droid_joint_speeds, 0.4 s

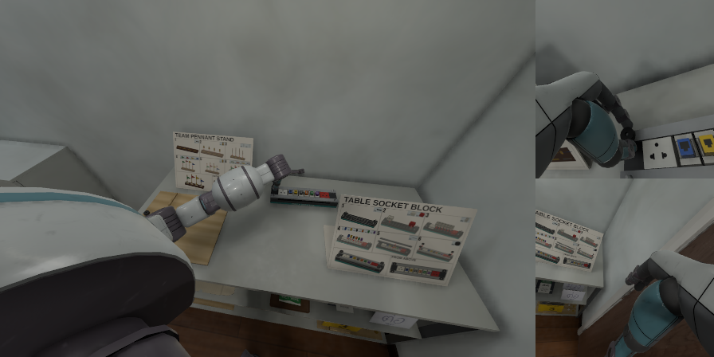R joints -56 51 130 138 117 -101 15, 151 -498 588, 0 0 -100, 100 0 0, 119, tips 21 -14 152, 30 130 154, 6 130 154. L joints 32 39 -26 105 7 -93 72, 667 377 67, 1 2 -100, -68 -73 -2, 7, tips 22 -37 153, 30 -74 156, 8 -54 90. Torso joints 547. Base. Head 34 44. Camera 125 46 730, 59 40 -70, 56 -83 0

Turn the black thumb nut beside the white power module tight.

[0.00, 0.00, 0.02, 0.01, 0.01, -0.01, 0.01, 0.00, 0.000, 0.000, 0.000, 0.000, 0.000, 0.000, 0.000, 0.000, 0.000, -0.05, 0.15, 0.01, 0.05, 0.22, 0.31, -0.32, 1.00, 0.001, -0.009, -0.004, -0.001, 0.008, -0.005, 0.000, -0.002, -0.015, 0.000, 0.000, -0.001, -0.002, 0.00, 0.00]
